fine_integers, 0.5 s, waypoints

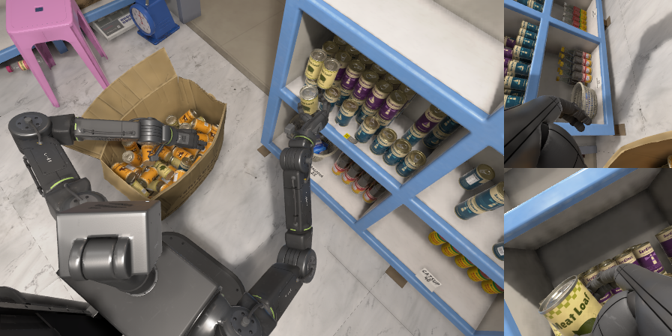R 697 -25 649, 68 71 -19, 73 -62 29, 47, tips 13 10 104, 20 70 105, 6 69 105, -9 36 47, -18 35 42. L 465 267 416, 41 23 -88, -49 87 1, 66, tips 13 0 104, 20 -79 105, 6 -78 105, -9 -34 55, -17 -33 50. Base. Camera 87 -184 1364, 40 21 -89, 58 -81 7
69723,-2501,64949,-18735,-11570,-17688,4686,1313,999,10433,2015,6958,10518,563,6932,10505,-884,3566,4663,-1838,3502,4245,46513,26666,41562,-6716,25781,1746,6591,1261,-5,10448,1979,-7867,10532,567,-7846,10545,-855,-3406,5499,-1745,-3258,4987,0,0,0

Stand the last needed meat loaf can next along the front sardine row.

73955,-6004,64761,-20446,-5933,-17804,3207,1699,4512,9422,1869,5137,10229,503,5205,10084,-903,3584,4645,-1799,3503,4238,43402,37126,27969,-15773,24138,3453,6557,1274,-1,10445,1977,-7823,10578,568,-7801,10559,-860,-3408,5508,-1711,-3260,4970,15,-16,5
